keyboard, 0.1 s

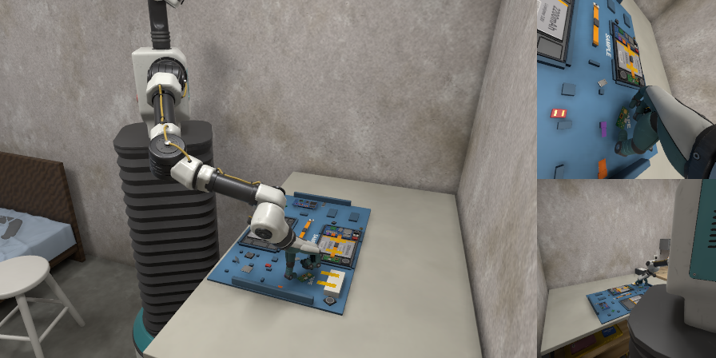R 98 661 840, 13 98 -16, 81 -1 59, 30, tips 16 16 107, 16 78 108, 6 43 74, -10 40 66, -21 39 59. Base. Camera 682, 0 40 91, 100 0 0

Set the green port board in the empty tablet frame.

-
